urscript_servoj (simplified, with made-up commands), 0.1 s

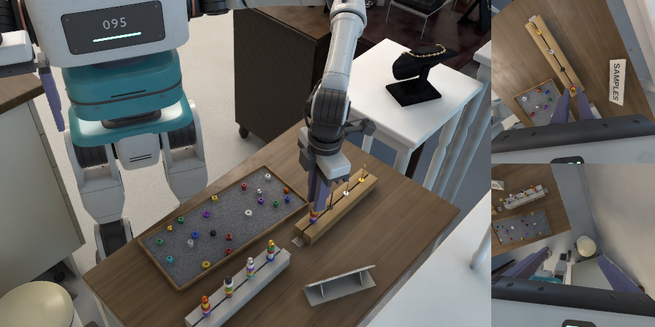R joints 142 36 -114 89 -50 101 -132, 426 -200 384, 0 0 -100, 0 -100 0, 128. L joints 112 50 -125 89 -75 73 127, 506 330 104, 1 0 -100, 100 8 1, 17. Torso joints 389. Camera 1153 -35 966, -66 21 -72, 30 95 0
right: servoj([2.4741, 0.6241, -1.9845, 1.5499, -0.8696, 1.7566, -2.3032])
right: rq_move(0)
left: servoj([1.9606, 0.8718, -2.1803, 1.5503, -1.3094, 1.2766, 2.2132])
left: rq_move(221)
set_torso([0.389])

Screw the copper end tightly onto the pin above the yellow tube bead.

left: servoj([1.9928, 0.9049, -2.1811, 1.6187, -1.3193, 1.2967, 2.2531])
